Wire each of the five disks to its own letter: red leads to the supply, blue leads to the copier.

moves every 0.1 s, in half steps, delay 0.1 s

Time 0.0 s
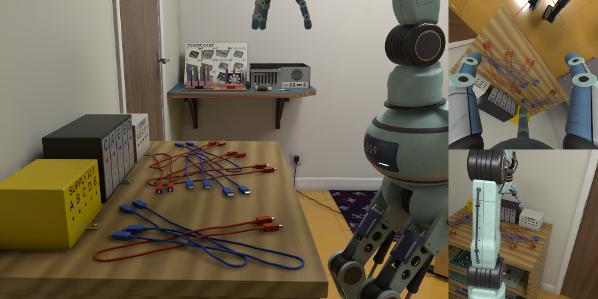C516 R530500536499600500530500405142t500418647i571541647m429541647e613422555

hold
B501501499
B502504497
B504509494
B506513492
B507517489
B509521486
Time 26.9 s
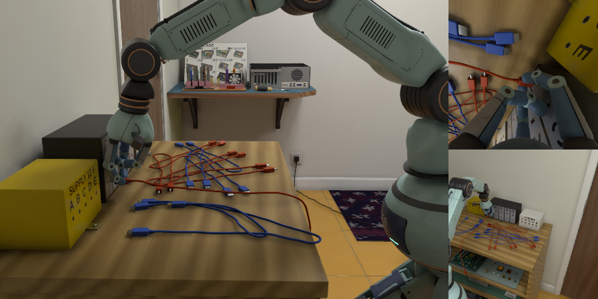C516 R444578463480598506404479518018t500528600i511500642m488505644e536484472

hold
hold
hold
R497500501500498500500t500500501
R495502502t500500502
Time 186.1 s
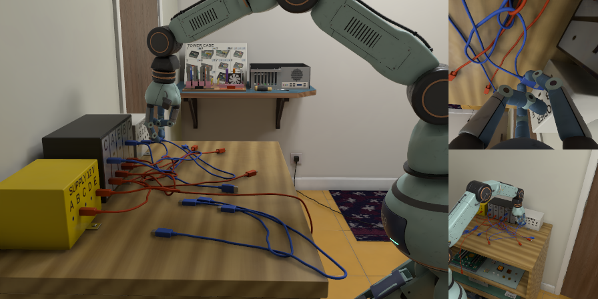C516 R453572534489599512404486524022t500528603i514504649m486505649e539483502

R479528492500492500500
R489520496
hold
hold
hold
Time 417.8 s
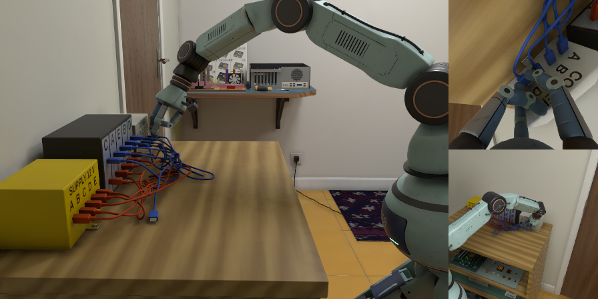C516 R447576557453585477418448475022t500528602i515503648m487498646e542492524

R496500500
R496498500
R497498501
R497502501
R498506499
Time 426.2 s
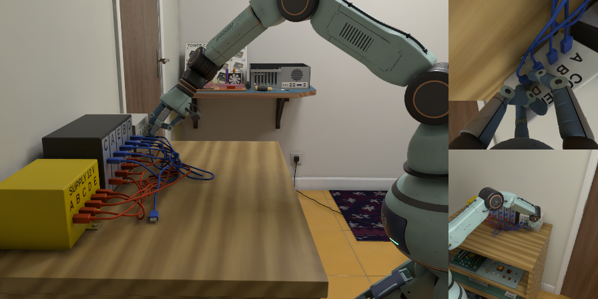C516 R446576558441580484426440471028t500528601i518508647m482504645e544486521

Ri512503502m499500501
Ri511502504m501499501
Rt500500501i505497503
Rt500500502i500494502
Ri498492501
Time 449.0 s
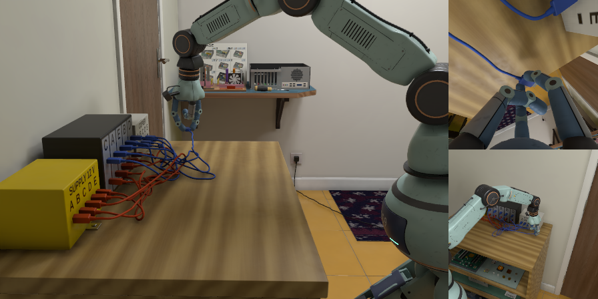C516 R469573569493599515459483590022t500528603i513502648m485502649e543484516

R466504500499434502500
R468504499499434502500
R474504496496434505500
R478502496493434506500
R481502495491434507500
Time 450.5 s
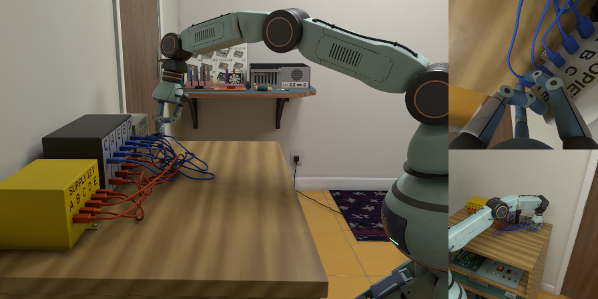C516 R451576564480597488402479493022t500528603i513504648m485502649e536504526

R490500503504484500500
R489502502507482498500
R489502502506484500500
R493500502504490500500
hold
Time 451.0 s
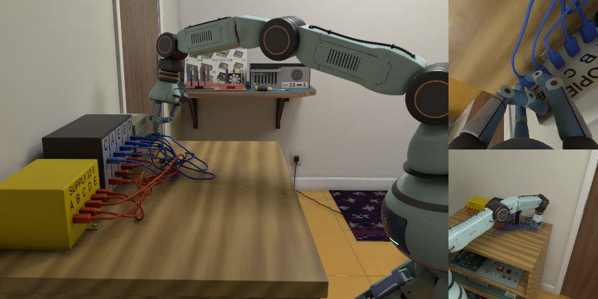C516 R449576565482598490404480480022t500528603i513505648m485501648e534510526

hold
hold
hold
R499502497502494507500
R498502495502488511500
R497500497503490514500
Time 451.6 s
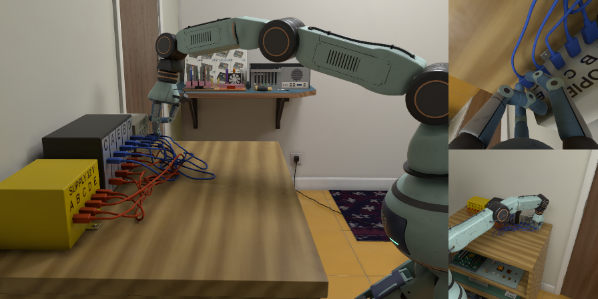C516 R448576565480598490405479477022t500528603i513505648m485500648e534508526

R494500500503496514500
R496498500503500510500
hold
hold
hold
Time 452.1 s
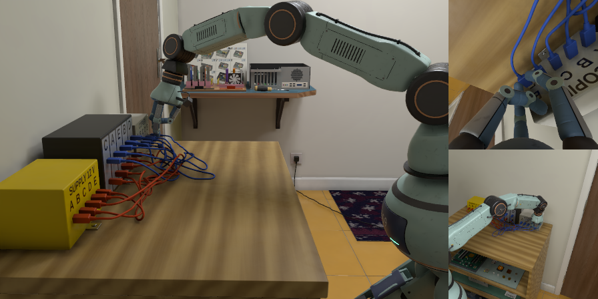C516 R447576564472596492409471472022t500528603i514504648m486498647e537500524

R497502501498500493500
R502502501498500489500
R508504501499500491500
R513502499
hold
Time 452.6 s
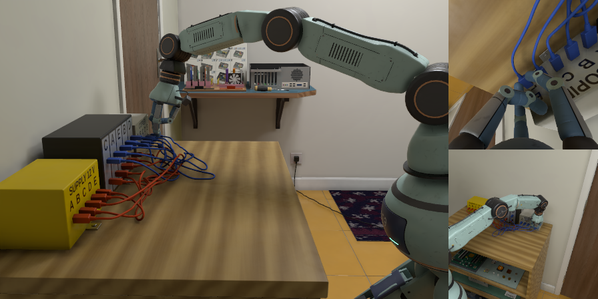C516 R448576564477597491407476472022t500528603i513505648m486498647e536504525

hold
R500500500
hold
hold
R496498500503498499500
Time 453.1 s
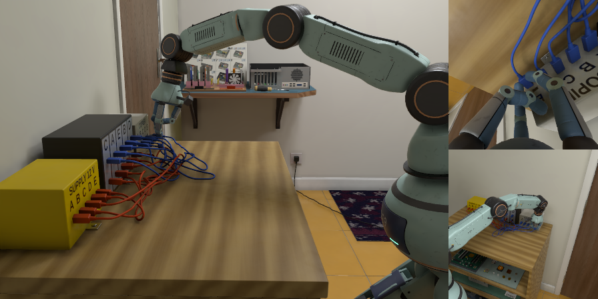C516 R450576564478597491407476473022t500528603i513505648m486499648e536502524

R492498499504494500500
R493500497504496500500
hold
hold
hold
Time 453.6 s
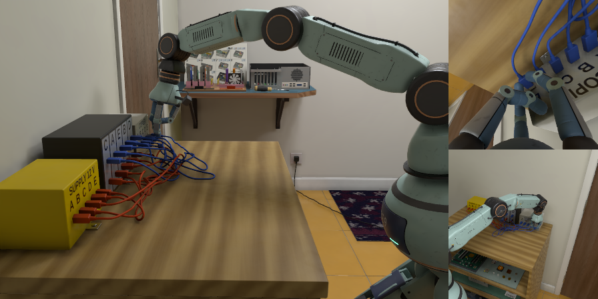C516 R448576564478597493407477470022t500528603i513505648m486499648e535503524

hold
R498500499
R494502500499500504500
R491502501500500506500
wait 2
R498502499498500523500
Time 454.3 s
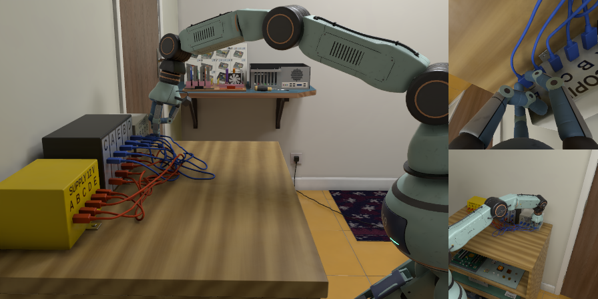C516 R447576564476597493408475470022t500528603i513503648m486499647e536503524

R500502500496500544500
R506500500499502549500i487500495m512505497
R506500502500502545500t500500498
R504500506500502528500
hold
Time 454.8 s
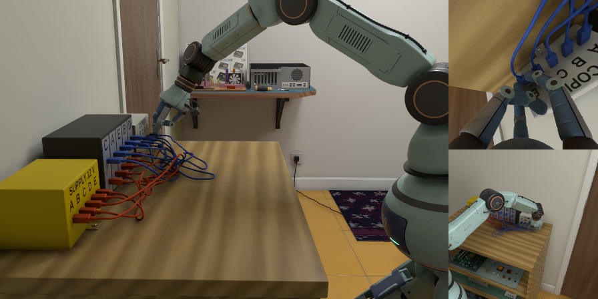C516 R447576564445583491422445471022t500528602i513504648m486498647e544487522

hold
hold
R500500500
hold
hold
hold
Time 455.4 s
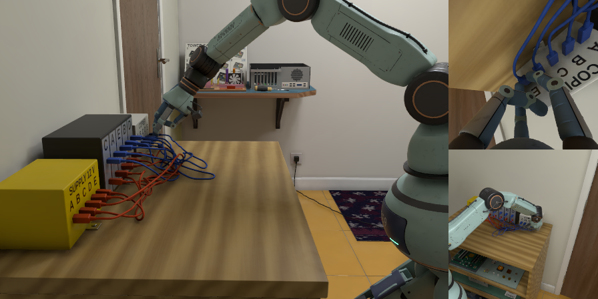C516 R447576564442581491424442471022t500528601i514506648m486500648e545486522

R494496498497498475500
R490496498494500453500
R495500502500502472500
R501502503504502506500
R506500500502500522500
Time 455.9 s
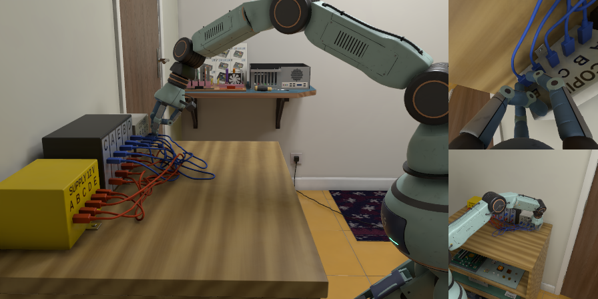C516 R447576564458590490414457472022t500528601i514506648m486499647e540493523

R506502502502500524500
R499502502501500513500
R495500502
R493496502
R496492500
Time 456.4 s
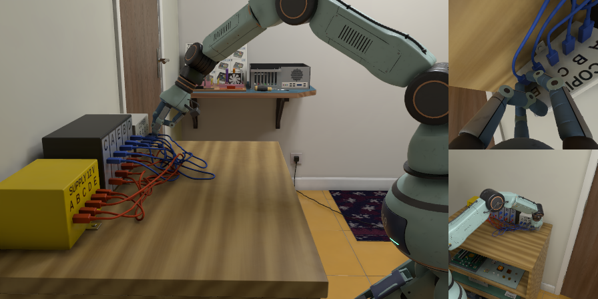C516 R447576565446584491421446472022t500528601i514505649m487500647e543488523

R496500499
R496508500
R496502500
R496492500
R496498499
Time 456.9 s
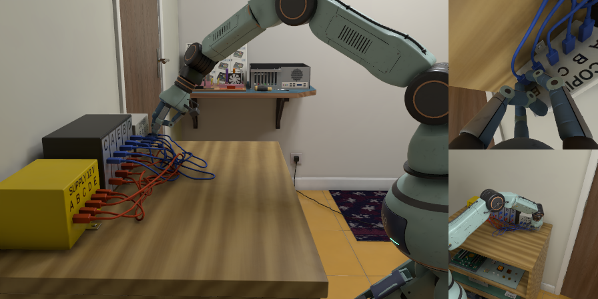C516 R446576565446584491420446472022t500528601i515505649m487499647e543489523

R498508499
R497502501
R496492500
R496498500
R496508500
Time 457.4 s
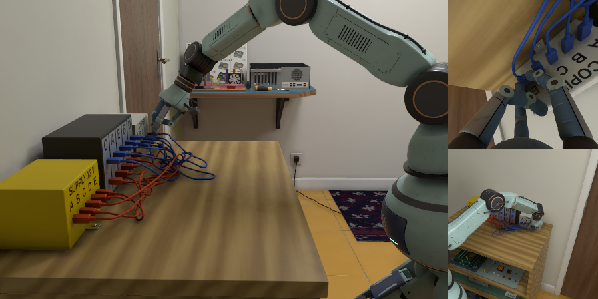C516 R446575564446584491421446472022t500528601i515505648m487499647e543489523

R496506500
R496498499
hold
hold
hold
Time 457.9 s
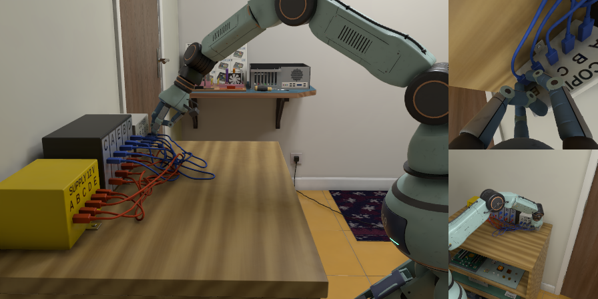C516 R446576564446584491421446472022t500528601i515504648m487499647e543489523

R496496500
hold
R496502500501500503500
R496506500500500504500
R496500500500500506500
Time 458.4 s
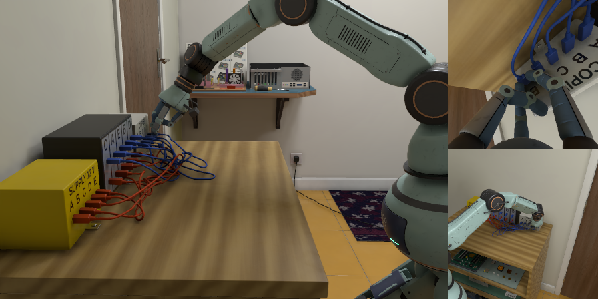C516 R446576565446583491421446472022t500528601i515504648m487499647e543489523

R496496500500498506500
R496500500500498504500
R496506500500500504500
R496504500
R496500500
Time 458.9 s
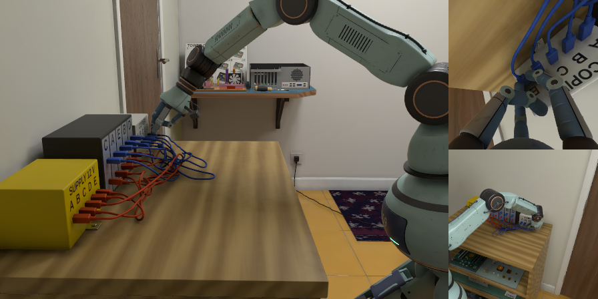C516 R445576565442581491424442471021t500528601i515504648m488498647e544488523

R498500499
R503502499
R506502500
R506502500
R504500500
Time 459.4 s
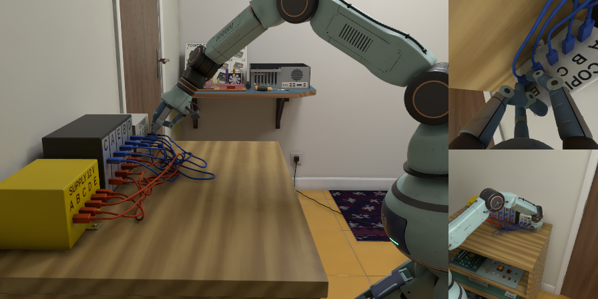C516 R446576564442581491424442471022t500528601i514506649m486500648e544487523

hold
R502500501
hold
Rt500500499i506503500m494503500
Ri509505500m491505500
Ri508504499m492504499
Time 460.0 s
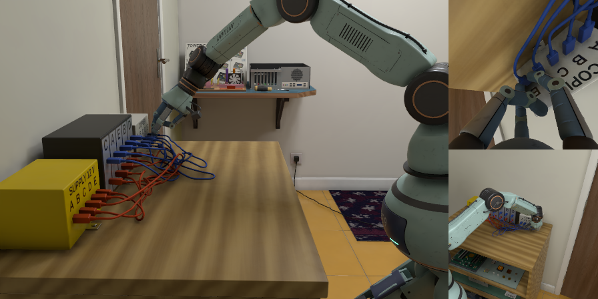C516 R447576565442581491424442471025t500528600i515508648m484502648e544487523

Rt500500501i511505500m494503500
Rt500500502i511504502m500500501
Rt500500502i511503504m502499501
Ri506500504m503498501
Rt500500501i502497503
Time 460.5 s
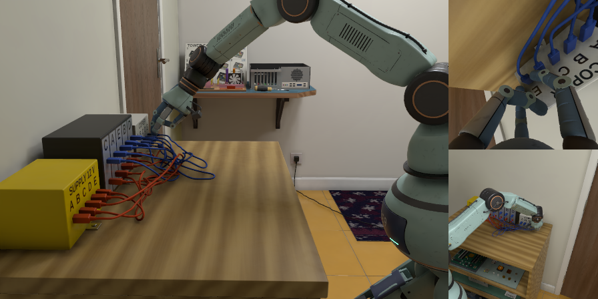C516 R447576565442581491424442471032t500528602i519510647m479505648e545487523

Ri500496503m502499500
Ri501496502
Ri502498502
Ri504499501
Ri506501500
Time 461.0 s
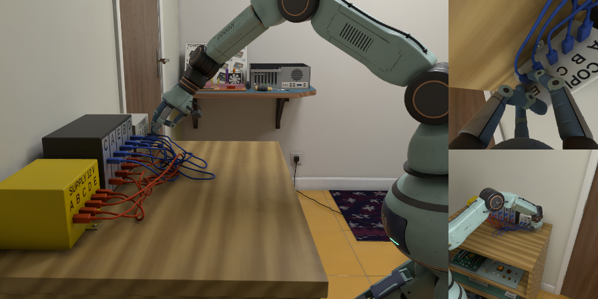C516 R447576565442581491424442471028t500528603i517508650m481503649e545487523

R500502500i507503499
R504486500i508504499
R512466496i508505499
R525442486i505504500m500501500
R538428474i498501499m500504499
R549430457i496499499m501505499
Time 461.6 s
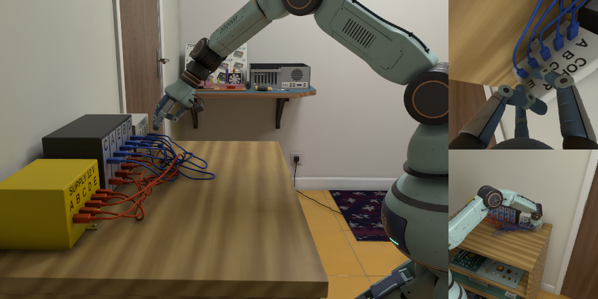C516 R450569563442581491424442471034t500528602i524512648m481503649e548481521

R559436441m500505499
R558444437
R555448440m500502499
R541460456
R528472470
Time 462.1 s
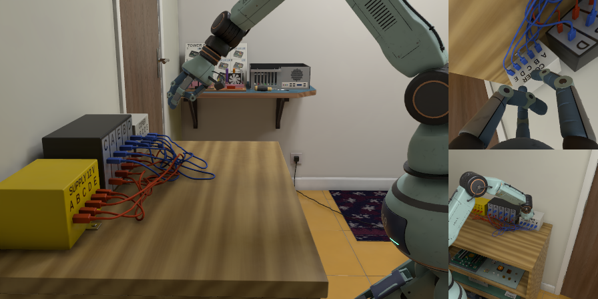C516 R465552549441580491424442471032t500528602i521511647m482509647e562462507

R514488486m500501500
R502496494498500499500
hold
hold
hold
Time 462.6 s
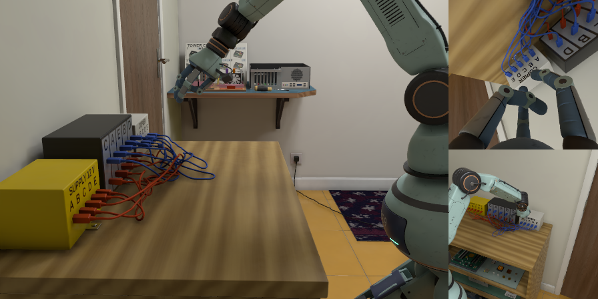C516 R469548545442581491424442472032t500528603i521511647m482510647e567459504

hold
hold
hold
hold
hold
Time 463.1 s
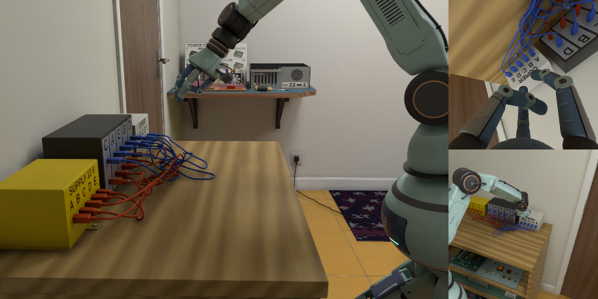C516 R469548545442581491424442472032t500528603i521511647m482510647e566459504

hold
hold
hold
hold
hold
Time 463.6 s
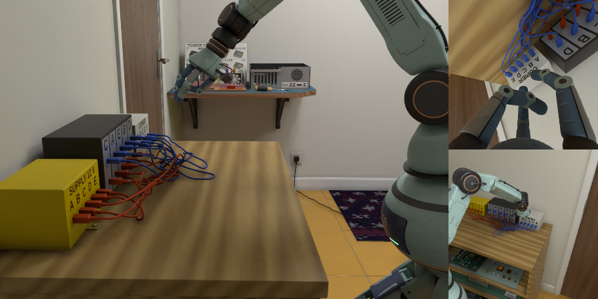C516 R469548545442581491424442472032t500528603i521511647m482510647e566459504

done
